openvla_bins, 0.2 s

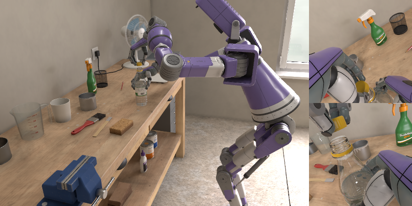R -77 -88 1574, -18 89 -41, -96 -8 26, 54, tips 15 12 124, 21 80 125, 4 83 125, -13 80 121. L -79 -216 1528, 4 92 40, 98 3 -18, 23, tips 16 -30 124, 21 -66 125, 4 -69 126, -12 -62 122. Camera 1529, -4 -92 -40

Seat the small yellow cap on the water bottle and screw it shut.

128 128 128 128 128 128 106 128 128 128 128 128 128 128 128 128 128 128 128 129 131 128 128 128 128 20 128 128 128 128 127 129 128 128 128 128 128 128
